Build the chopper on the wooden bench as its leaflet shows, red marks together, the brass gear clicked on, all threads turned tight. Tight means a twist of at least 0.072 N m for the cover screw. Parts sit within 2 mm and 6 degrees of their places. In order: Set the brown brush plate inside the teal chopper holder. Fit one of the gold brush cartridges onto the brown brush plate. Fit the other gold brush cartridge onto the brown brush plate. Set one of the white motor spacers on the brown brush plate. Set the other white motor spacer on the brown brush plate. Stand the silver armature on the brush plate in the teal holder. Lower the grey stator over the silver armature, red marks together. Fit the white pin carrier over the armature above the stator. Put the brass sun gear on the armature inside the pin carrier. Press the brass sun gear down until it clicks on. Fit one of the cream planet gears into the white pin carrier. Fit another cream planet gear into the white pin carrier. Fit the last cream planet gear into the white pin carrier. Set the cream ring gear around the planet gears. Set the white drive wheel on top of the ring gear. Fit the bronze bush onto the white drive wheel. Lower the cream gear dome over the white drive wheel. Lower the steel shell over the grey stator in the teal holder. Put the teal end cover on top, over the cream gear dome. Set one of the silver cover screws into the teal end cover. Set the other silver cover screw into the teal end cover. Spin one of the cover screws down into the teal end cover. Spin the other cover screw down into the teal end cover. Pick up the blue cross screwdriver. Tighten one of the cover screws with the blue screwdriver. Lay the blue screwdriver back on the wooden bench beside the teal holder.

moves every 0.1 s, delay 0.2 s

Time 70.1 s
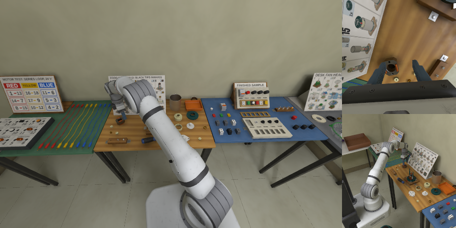C545 R411658404500600500550500414063e468568338

R486512502501496501500
R494507501
hold
R500500500500500500500
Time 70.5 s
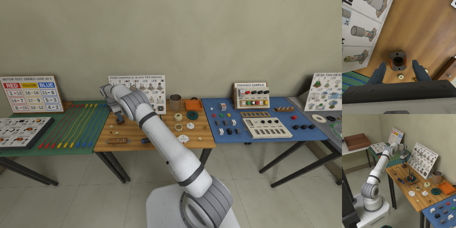C545 R404663406499600500556500417063e464576340

R500500500
hold
hold
R500503500
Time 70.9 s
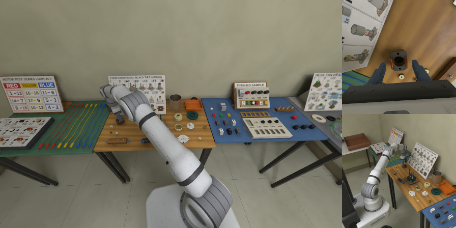C545 R404664406500600500556500417063e464577340

R499509499500499500500
R498515499
R499518500500499500500
R500516500500499500500
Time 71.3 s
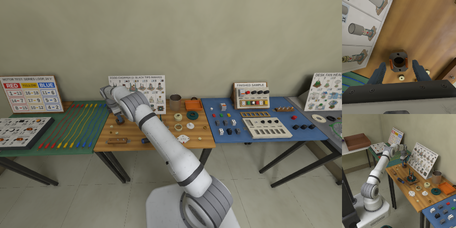C545 R403667406500600500557500418063e463579340

R500512500
R500506500
hold
hold
